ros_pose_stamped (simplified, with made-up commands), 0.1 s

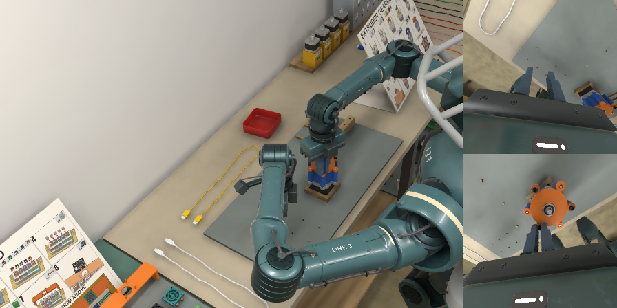R 401 50 128, 0 0 -100, -32 -95 0, 7. L 376 266 144, 0 0 -100, 57 -82 0, 29. Base. Camera -209 940 1193, 54 -50 -68, -74 -66 -10
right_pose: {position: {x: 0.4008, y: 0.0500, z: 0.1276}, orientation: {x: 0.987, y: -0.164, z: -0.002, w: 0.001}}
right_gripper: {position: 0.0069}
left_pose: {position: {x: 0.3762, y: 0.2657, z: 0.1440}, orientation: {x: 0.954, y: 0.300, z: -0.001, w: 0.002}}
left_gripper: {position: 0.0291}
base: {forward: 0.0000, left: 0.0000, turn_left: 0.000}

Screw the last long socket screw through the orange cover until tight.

right_pose: {position: {x: 0.3998, y: 0.0498, z: 0.1276}, orientation: {x: 0.907, y: -0.421, z: 0.000, w: 0.004}}
right_gripper: {position: 0.0000}
left_pose: {position: {x: 0.3759, y: 0.2654, z: 0.1439}, orientation: {x: 0.954, y: 0.300, z: 0.000, w: 0.002}}
